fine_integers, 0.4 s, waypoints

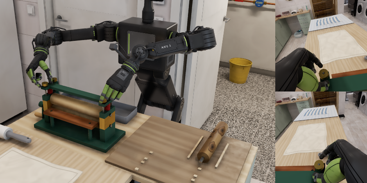R 639 -194 1072, 19 67 -72, 96 -28 -1, 23, tips 15 20 125, 15 74 126, 6 43 74, -10 40 66, -21 39 59. L 648 109 1075, 19 -43 -88, -98 -18 -12, 22, tips 15 -21 124, 15 -73 125, 6 -43 74, -10 -40 66, -21 -39 59. Base. Camera 1625 722 1648, -82 -39 -42, -44 90 3
63896,-19411,107225,-20422,-15306,-8202,2337,1484,2005,12461,1523,7359,12596,614,4325,7371,-951,4030,6586,-2086,3934,5943,64792,10871,107519,21789,-18596,6398,2182,1486,-2126,12418,1489,-7297,12503,607,-4321,7381,-981,-4015,6571,-2149,-3909,5939,0,0,0

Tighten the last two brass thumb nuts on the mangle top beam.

63943,-19382,107148,-20218,-15288,-8357,2266,1535,2036,12441,1434,7369,12589,580,4354,7361,-954,4097,6583,-2107,3956,5933,64719,10993,107195,22816,-15026,8339,2339,1568,-1922,12418,1467,-7269,12501,622,-4341,7321,-986,-4006,6569,-2135,-3894,5927,9,-2,-5
